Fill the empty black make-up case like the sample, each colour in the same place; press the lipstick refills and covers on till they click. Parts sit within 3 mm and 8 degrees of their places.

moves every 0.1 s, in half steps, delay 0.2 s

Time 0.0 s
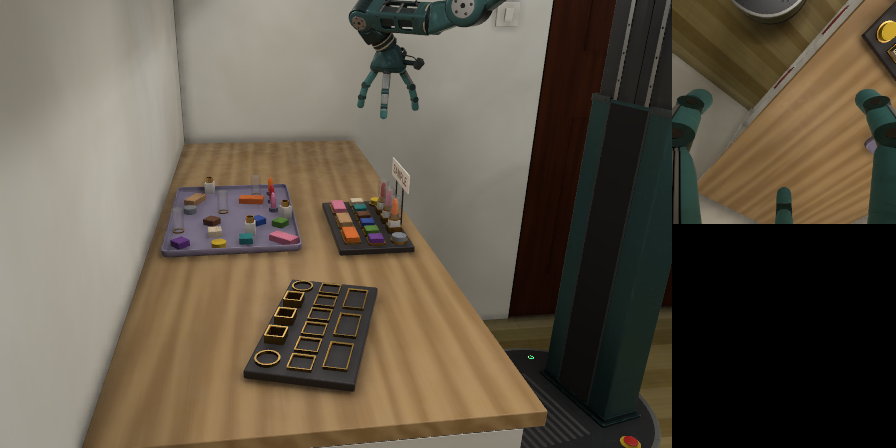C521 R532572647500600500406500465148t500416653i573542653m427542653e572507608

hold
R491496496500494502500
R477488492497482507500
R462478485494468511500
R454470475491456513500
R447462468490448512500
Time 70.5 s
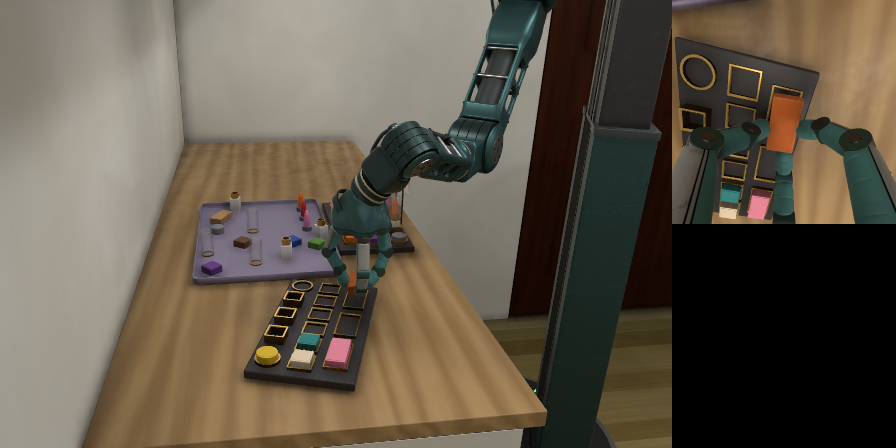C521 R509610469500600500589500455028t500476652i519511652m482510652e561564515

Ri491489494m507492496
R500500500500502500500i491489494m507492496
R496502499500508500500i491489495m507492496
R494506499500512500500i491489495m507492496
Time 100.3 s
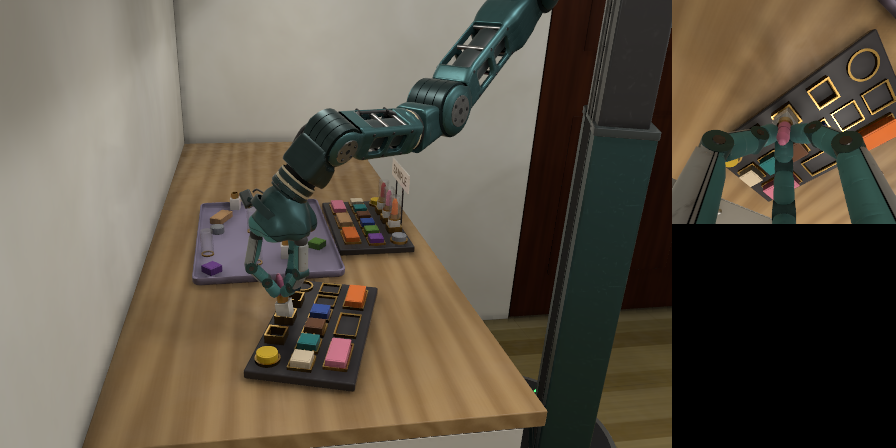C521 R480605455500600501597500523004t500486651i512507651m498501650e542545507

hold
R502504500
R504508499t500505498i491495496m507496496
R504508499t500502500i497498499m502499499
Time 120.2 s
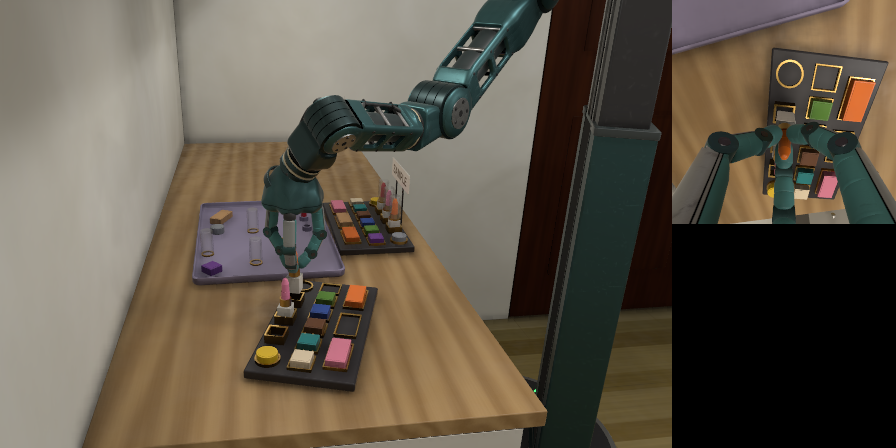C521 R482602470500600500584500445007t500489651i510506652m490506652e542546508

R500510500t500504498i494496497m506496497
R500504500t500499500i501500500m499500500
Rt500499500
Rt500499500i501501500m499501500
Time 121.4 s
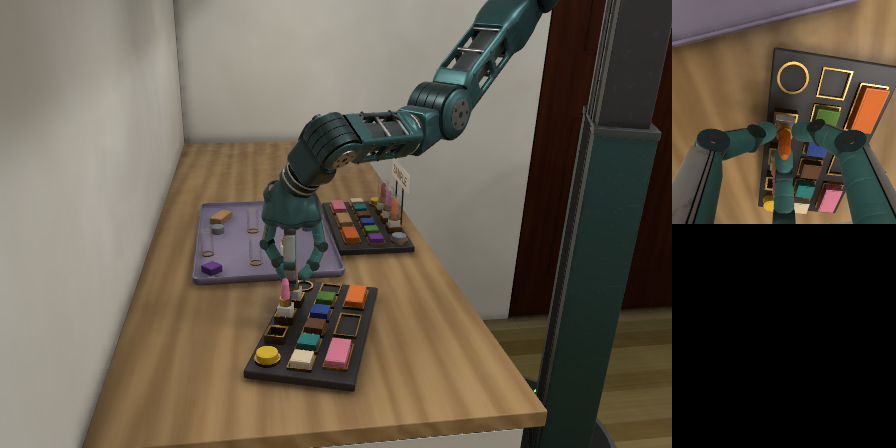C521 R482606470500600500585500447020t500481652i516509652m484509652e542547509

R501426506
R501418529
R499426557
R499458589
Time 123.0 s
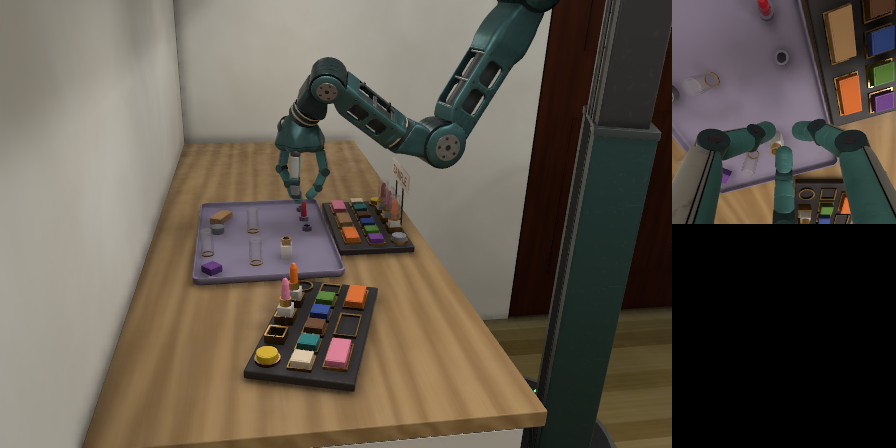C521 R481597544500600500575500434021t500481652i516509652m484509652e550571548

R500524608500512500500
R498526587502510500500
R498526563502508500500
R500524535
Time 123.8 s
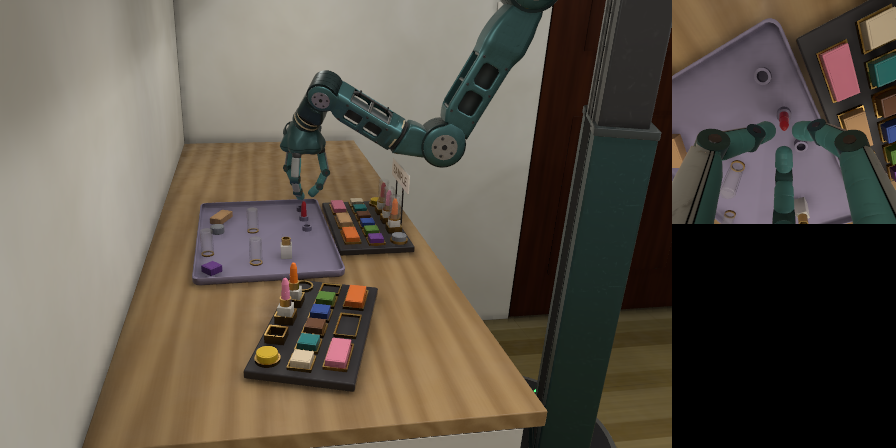C521 R481606571501600500568500427021t500481652i516509652m484509652e554573558

R498524500
R500548502
R502550500
R500536500t500502500i498499500m502499500
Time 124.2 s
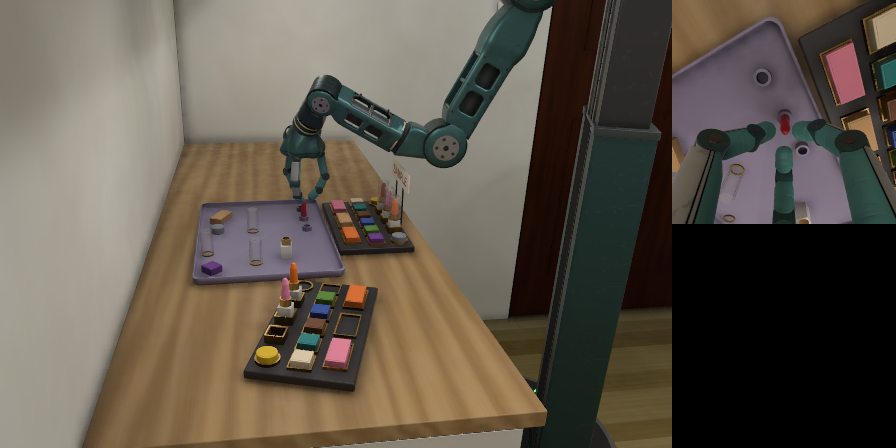C521 R481611571501600500568500427021t500481652i516509652m484509652e555574558

R500520500t500504500i496498500m504498500
R500512500t500504500
Rt500504500i496498500m504498500
R500502500t500504500i496498500m504498500
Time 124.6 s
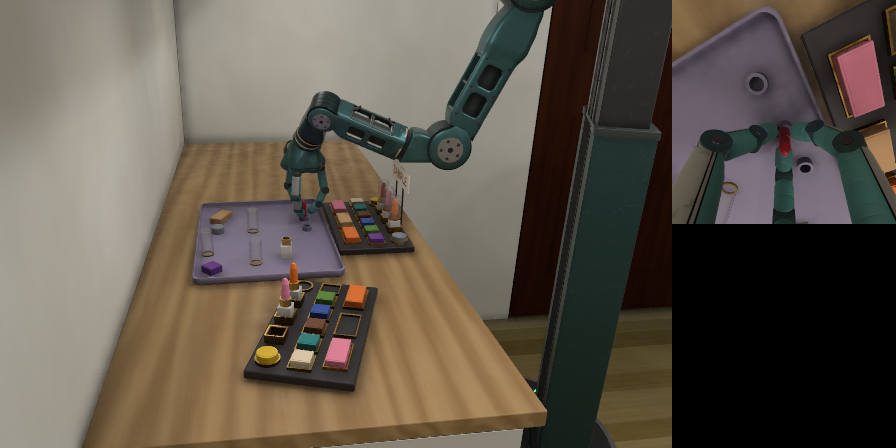C521 R481616571501600500568500427015t500484652i514508652m486508652e557574558

Rt500504500i496497500m504498500
Rt500502499i496498498m504498498
Rt500507496i489494493m511494493
Rt500513492i482490487m518490487
R500498500t500515491i480489486m520489486
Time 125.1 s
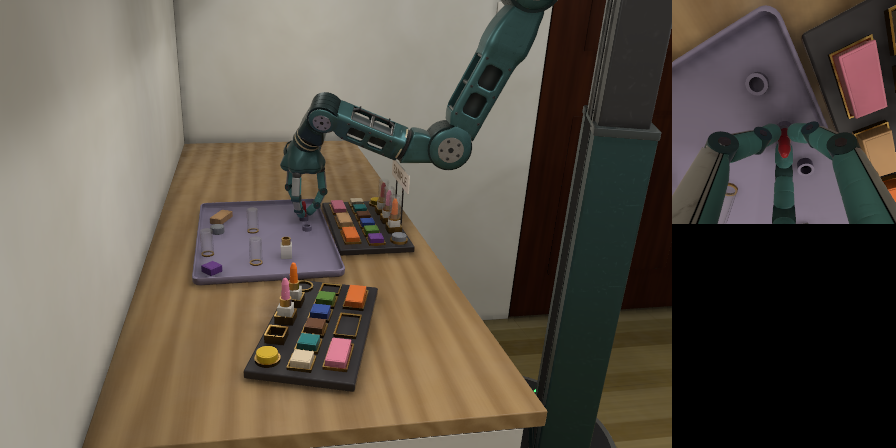C521 R481617571500600500568500427010t500487652i511507653m489507653e557575558

R500482500t500514492i481489487m519489487
R500464498
R497446483
R495436462500496500500
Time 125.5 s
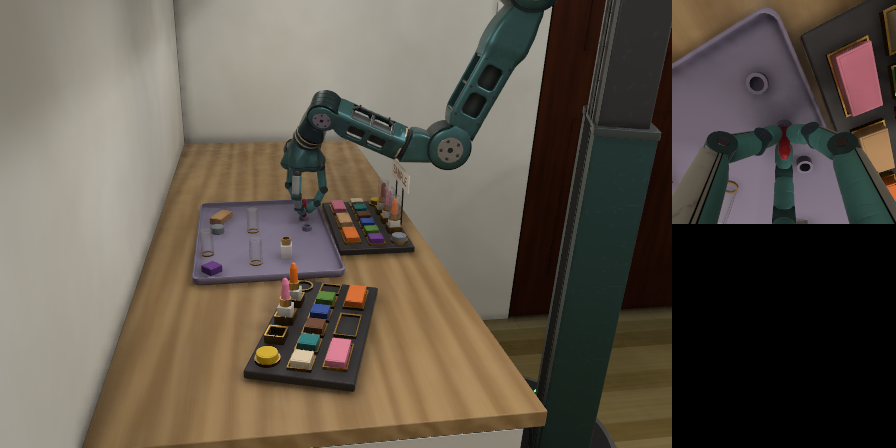C521 R481613571500600500568500427007t500489651i510506652m489506652e556574558

R489446427500494500500
R487464396500490500500
R484480379500490500500
R485490375500490500500
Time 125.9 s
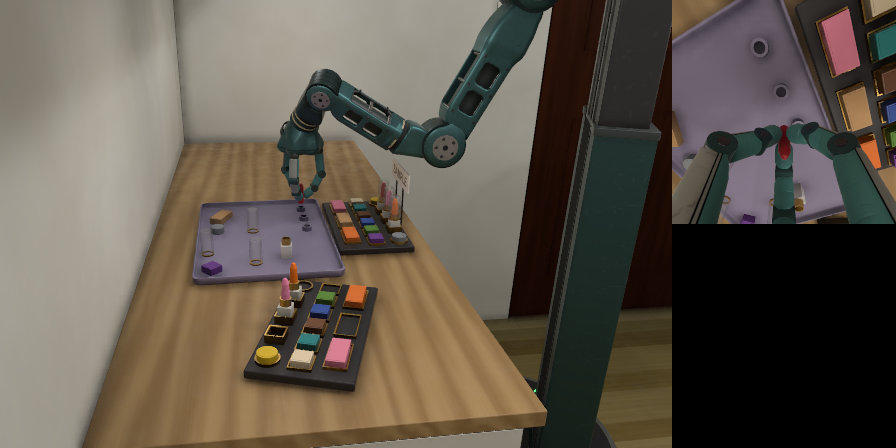C521 R480603560500600500571500429007t500489651i510506652m489506652e553573555

R487496377500490500500
R487500386498492500500
R489506406498494500500
R491510429500496500500
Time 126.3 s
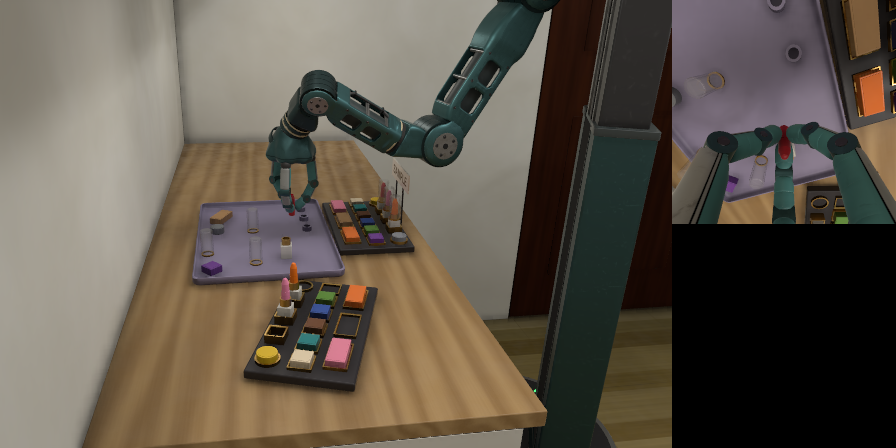C521 R476601534500600501576501435007t500489651i510506652m489506652e548569544

R495514460
R497516483498498500500
hold
hold
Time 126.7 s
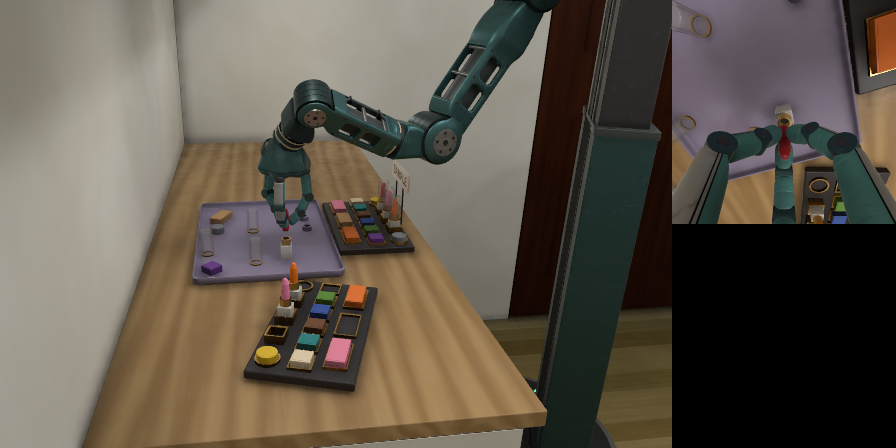C521 R475604521500600501578500437007t500489651i510506652m489506652e545566537

hold
hold
R502508502
R502516502
R502516502
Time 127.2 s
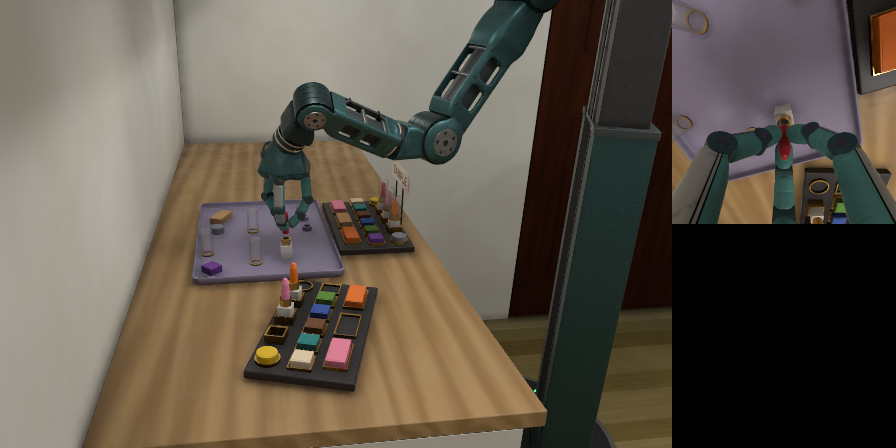C521 R475604521500600500578500437007t500489651i510506652m489506652e546566537

R500512500
R500508500
R500506500
hold
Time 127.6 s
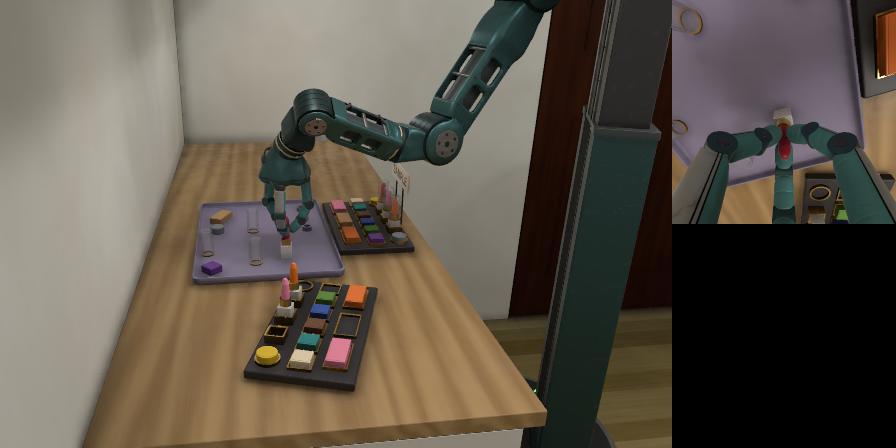C521 R475607521500600500578500437007t500489651i510506652m489506652e546566537

hold
hold
R500506500t500515492i479488486m521488486
R500514500t500515491
R500518500
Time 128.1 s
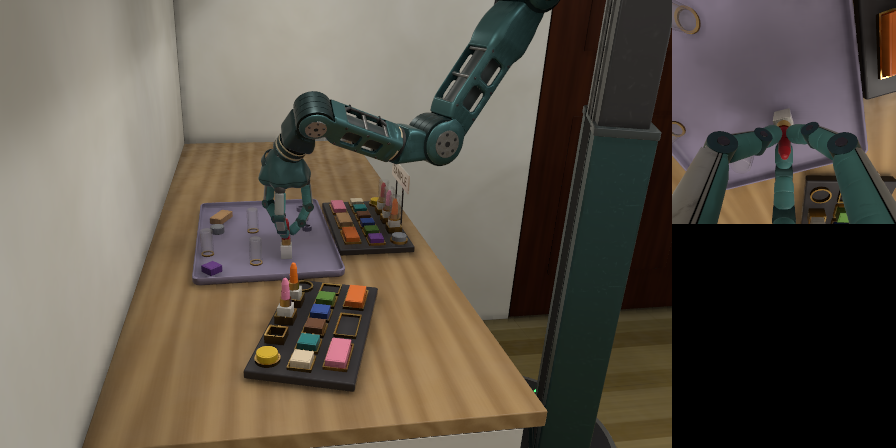C521 R475608521500600500578500437007t500489651i510506652m489506652e546566538

R500516500m521488485
R502520500
R502526500500500500500
hold
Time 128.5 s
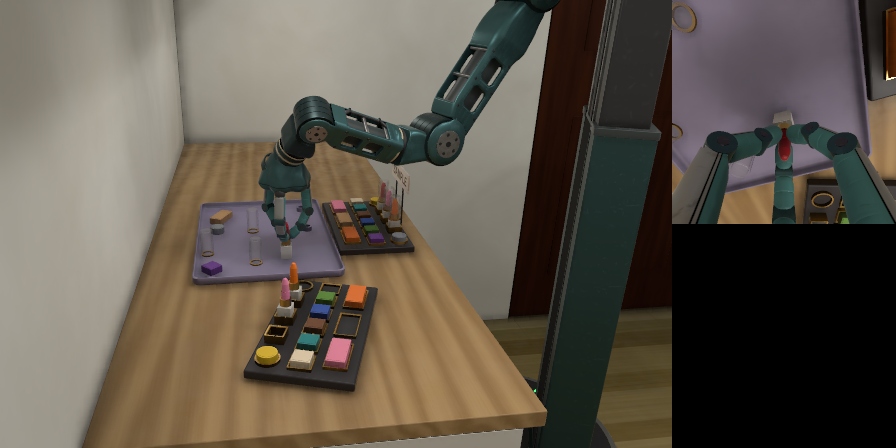C521 R475610521500600500578500437007t500489651i510506652m490506651e547567538

R502524500
hold
hold
R502510500
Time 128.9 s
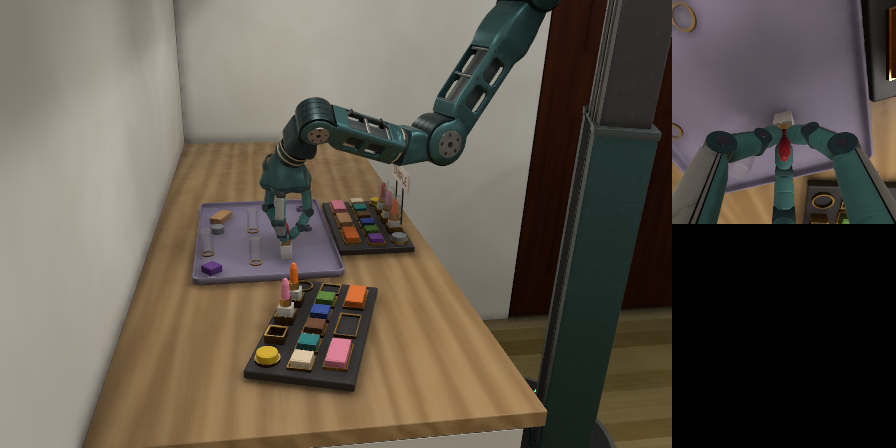C521 R475610521499600500578501437006t500489651i510506651m490506651e547567538

R502496500
R500484500
R500470500i479488485
R502452500
R502438500
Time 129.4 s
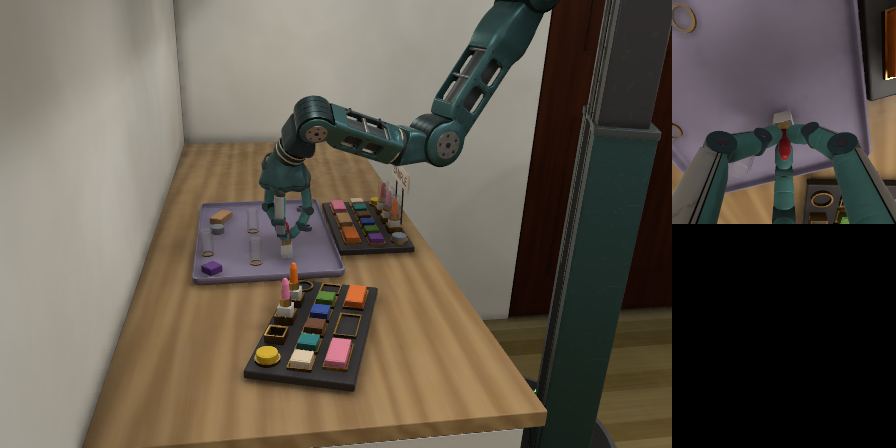C521 R475609521500600500578500437007t500489651i510506652m490506651e547567538

R500426500
R498422500
R498430500
R502446502
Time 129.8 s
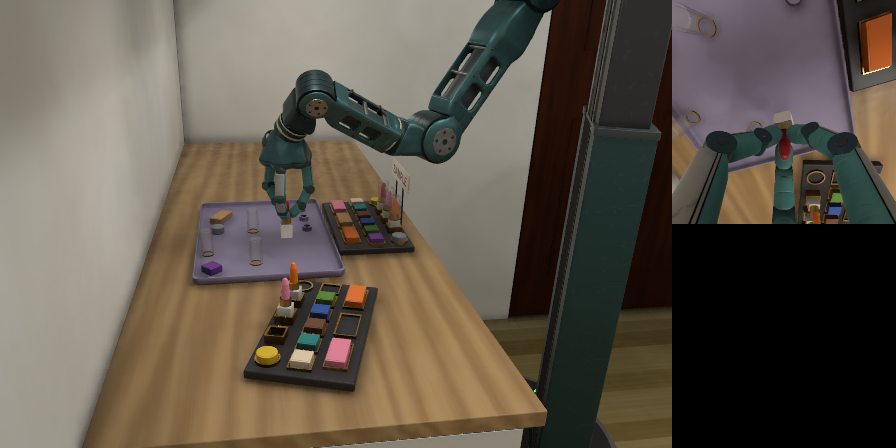C521 R475595521499600500578500437007t500489651i510506652m490506651e543564536

R502464502
R500478500
hold
hold
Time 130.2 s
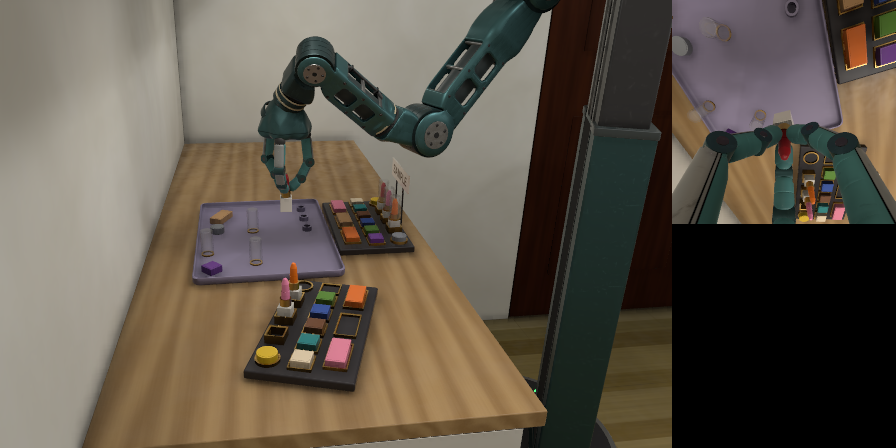C521 R475585521500600500578500437007t500489651i510506652m490506651e540561535

hold
hold
hold
R500510500e500510500
R500526500e500526500
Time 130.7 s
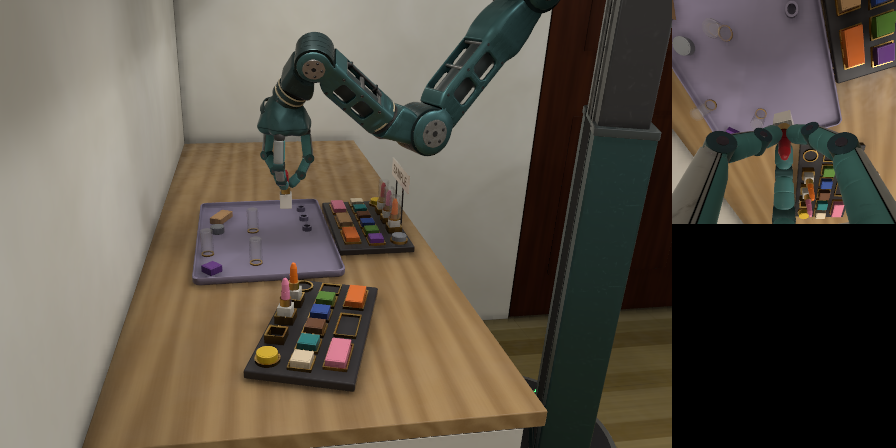C521 R475584521500600500578500437007t500489651i510506652m490506651e540561534

R500540500e500540500
R500550502e502546500
R500552502e504546503
R500548500e502542500
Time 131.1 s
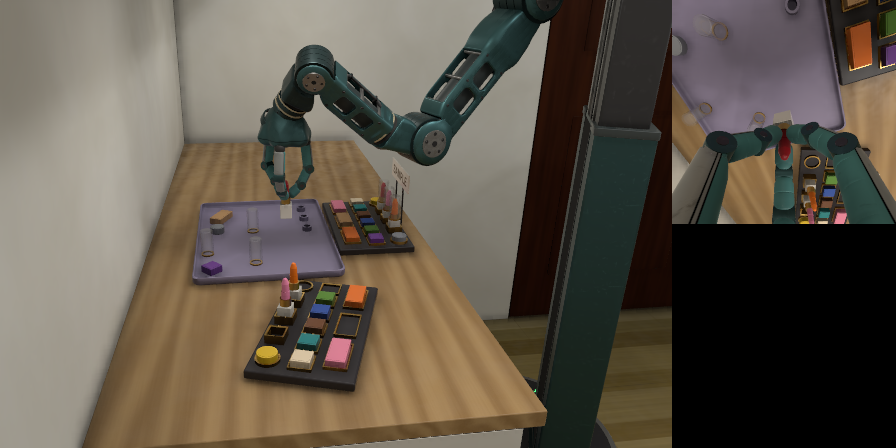C521 R475590521500600500578500437007t500489651i510506652m490506651e540566534

R500540500e500540500
R500532500e496538497
R500518500e494528497
hold
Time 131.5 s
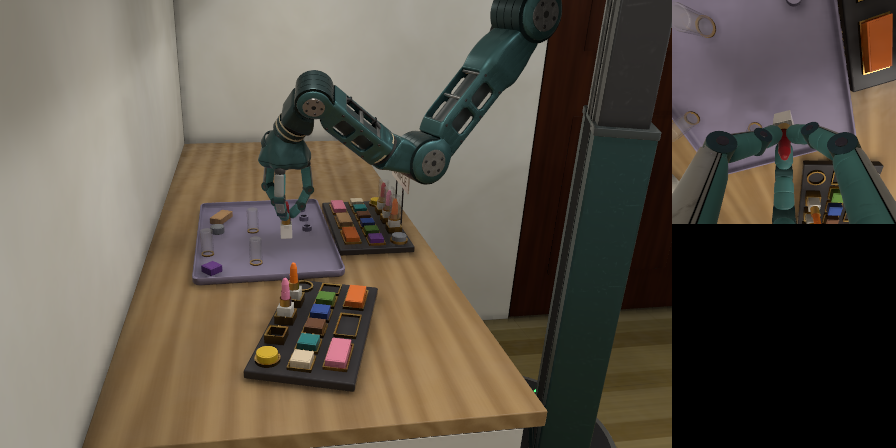C521 R475601521500600500578500437007t500489651i510506652m490506651e540577535

Rt500515492i478487484m521488486
hold
hold
hold
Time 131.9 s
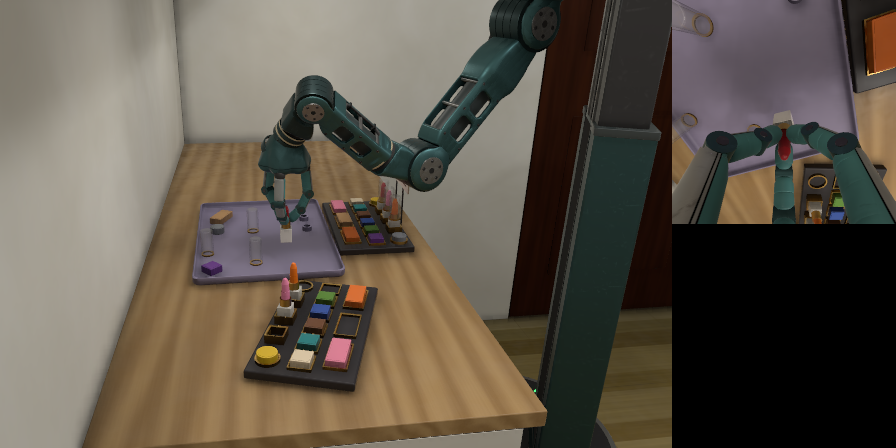C521 R475601521500600500578500437007t500489651i510506652m490506651e540578534

R500486500
R501468494500496500500
R500460467500484500500
R501462439500470500500
R504468413500456498500
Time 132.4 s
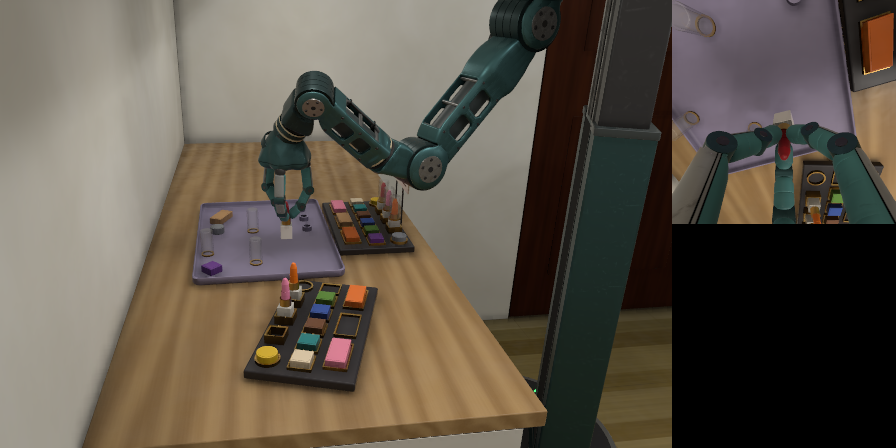C521 R475598521500600500578500438007t500489651i510506652m489506651e538577534

R503474397500448500500
R502478391500446500500
R503480389498444500500
R503480389498444500500
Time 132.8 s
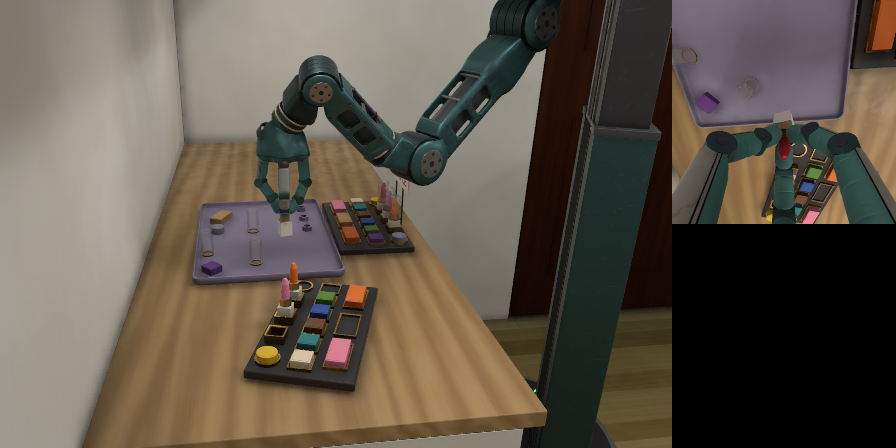C521 R476591504500600501593500463007t500489651i510506652m489506651e537572525

R503480387498444500500
R504480383498446502500
R504480381498446502500
R503486378498446500500
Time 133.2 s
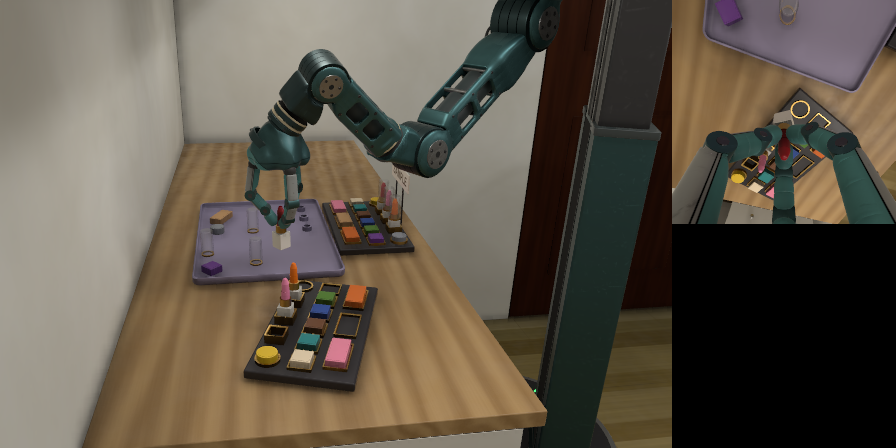C521 R476587480501600501600499504007t500489651i510506652m489506651e536565515

R502498380498448500500
R503528397498454502500
R503554419498464502500
R500568455498480502500
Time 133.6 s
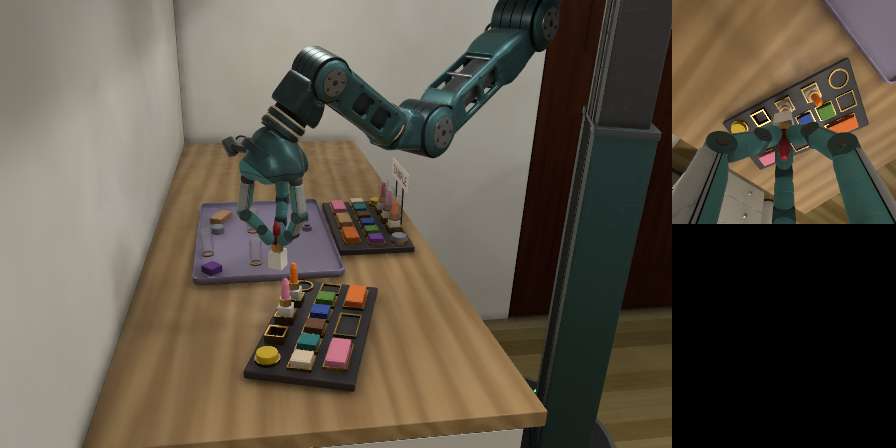C521 R477584454501600501591499542007t500489651i510506652m489506651e535552504

R499564485
R498550500
R498528502
R500514502
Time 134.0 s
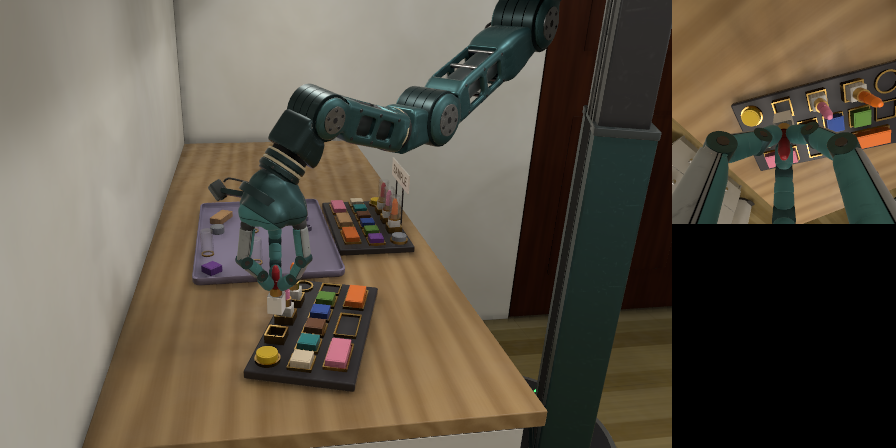C521 R477598443500600501582500557007t500489651i510506652m489506651e536549501

R500506502
hold
hold
R500516500
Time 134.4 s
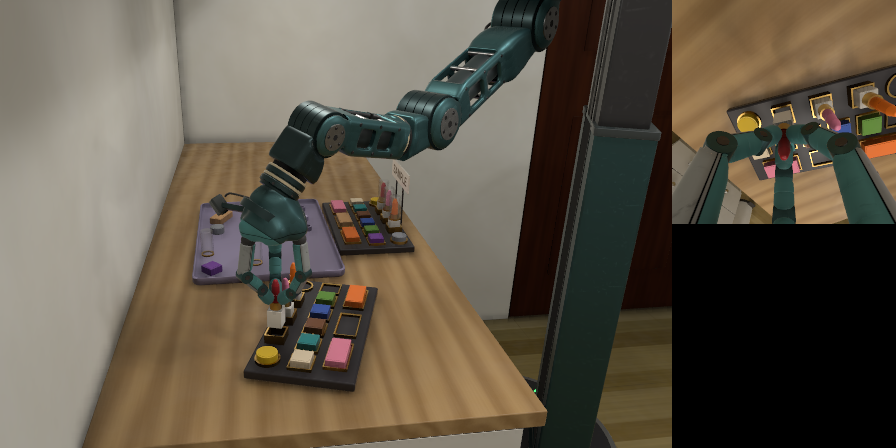C521 R477601443500600500582500557007t500489651i510506652m489506651e537549501

R500530498500498500500
R500530498
R498518498t500512494i483490489m517491490
R500510500t500504498i494496497m506497497
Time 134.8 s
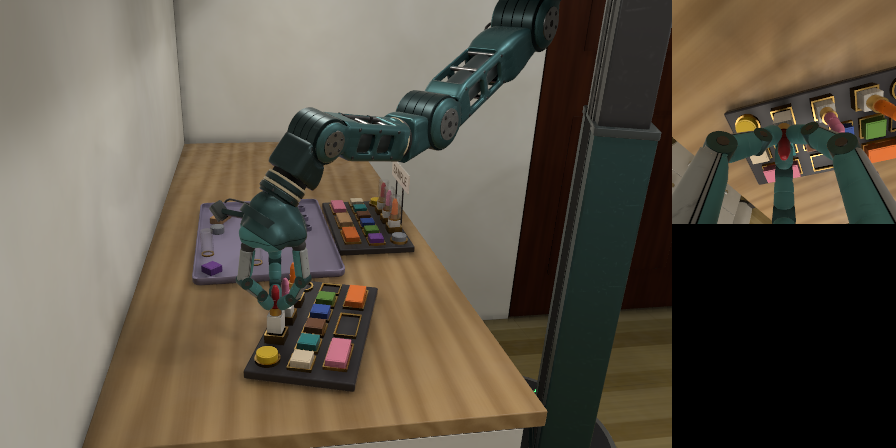C521 R477604443500600500582500557007t500489651i510506652m489506651e537550501

R500504500t500499500i501500500m499500500
Rt500499500
Rt500498500i501501500m499501500
Rt500498499i501501499m498501499
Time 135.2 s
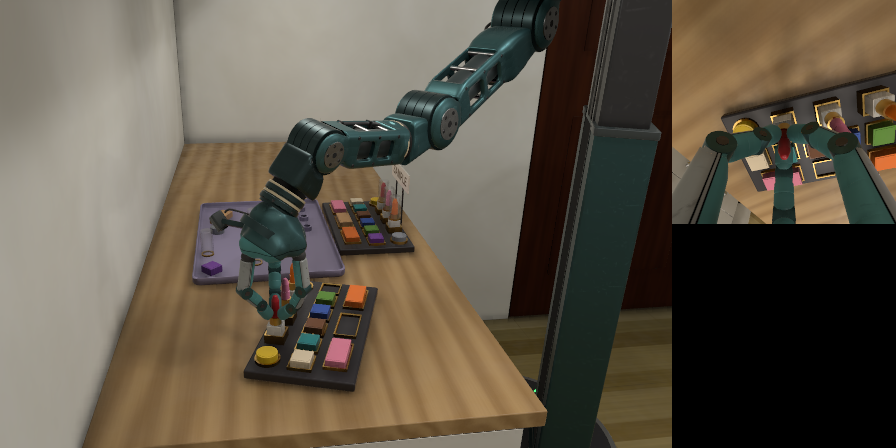C521 R477607443500600500582500558009t500487651i511506652m488507652e537549501

Rt500496499i503502499m497502499
Rt500498500
Rt500498501i503502501m498501501
R500496500t500498501i503502501m498501501
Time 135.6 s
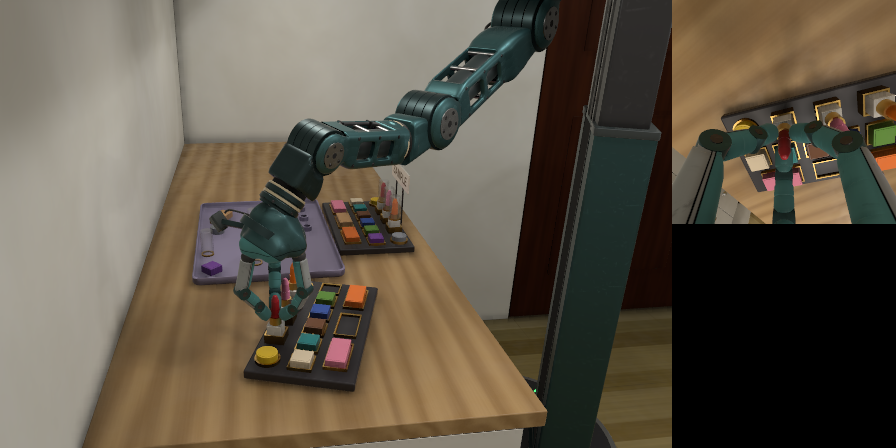C521 R477607443500600500582500558016t500484651i514508651m486508651e537549501

R500482500t500498501
R500464502t500496501i503502501m497502501
R499440504500502500500t500494500i504502500m495503500
R497426514500506498500t500495500m496502500
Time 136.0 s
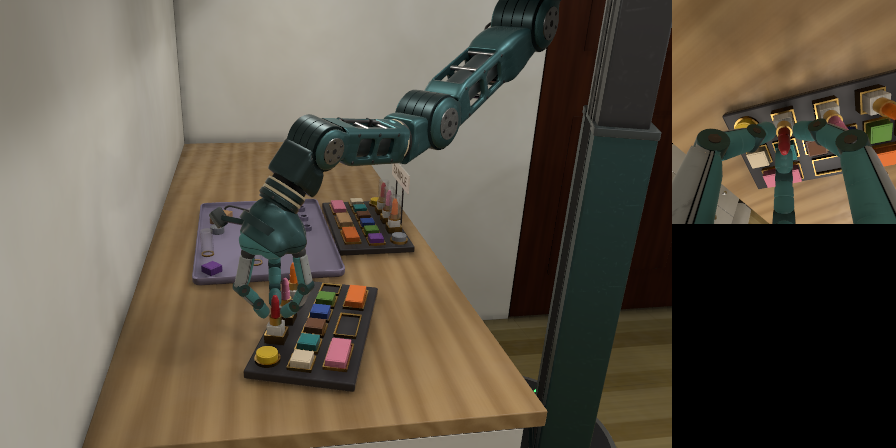C521 R477603443500600500582500558023t500481652i517510652m483510652e537549501

R488436551500522500500
R478462594500538500500
R474492617500548498500
R470510625500552498500
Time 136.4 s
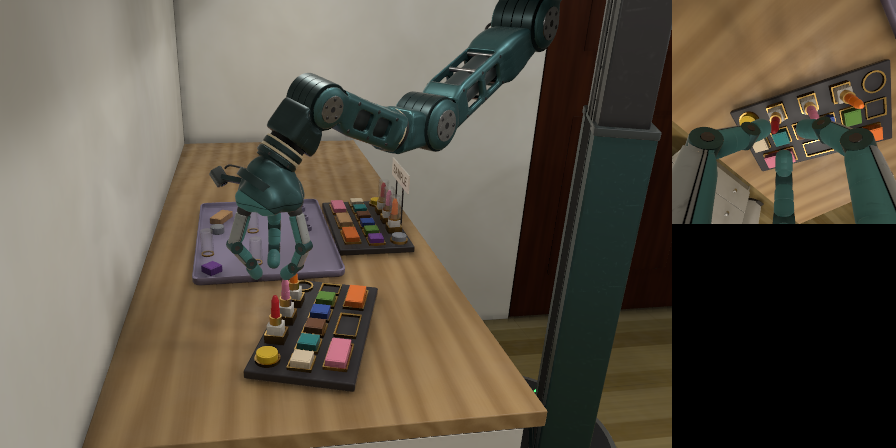C521 R476591450499600500588501548031t500476652i520512652m480512652e536550503

R470520625502554498500
R471524623502556500500
R473526623502556500500
R473526623502556498500
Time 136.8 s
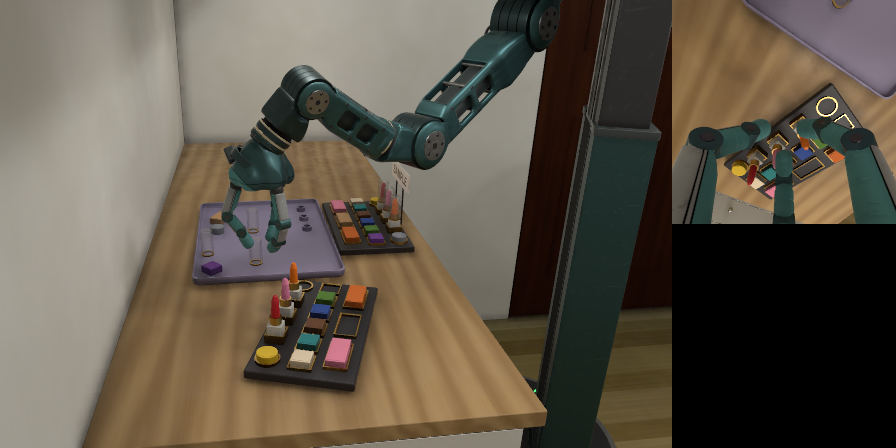C521 R469594479500600499600500507031t500476652i520512652m479512652e534564516

R472522617502554498500
R473522609502550500500
R481526590502542500500
R485526566502532500500
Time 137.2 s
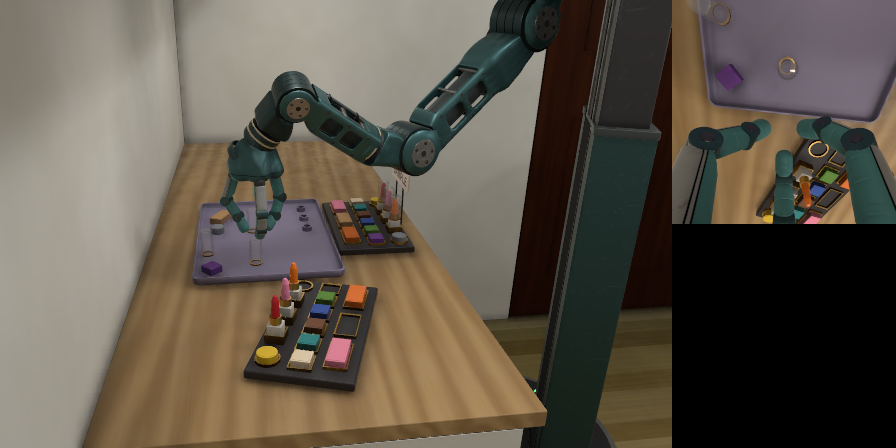C521 R463599504500600499595500468031t500476652i520512652m479512652e532569527

R491524539500518500500
R495520515500506500500
hold
hold
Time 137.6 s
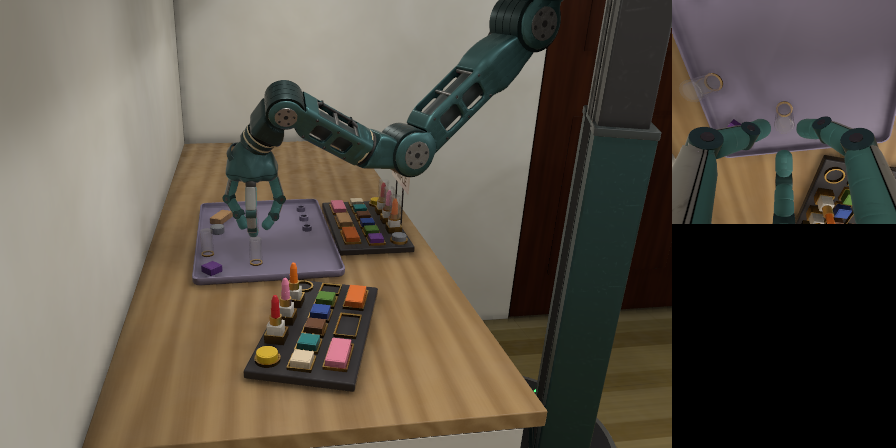C521 R461603513500600499588500453031t500476652i520512652m479512652e532570531

hold
hold
R500518500
R502534500
